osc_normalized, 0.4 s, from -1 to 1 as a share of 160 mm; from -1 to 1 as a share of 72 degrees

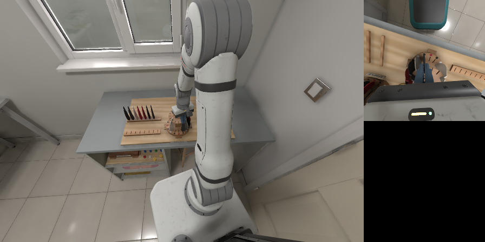R 438 -48 160, -3 0 -100, -10 100 0, 2. Base. Head -20 52. Camera -5 124 760, 58 -22 -78, -35 -94 0

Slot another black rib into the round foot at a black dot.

[0.124, 0.022, -0.077, -0.015, 0.129, 0.022, 1.00, 0.000, 0.000, 0.000, 0.000, 0.000]
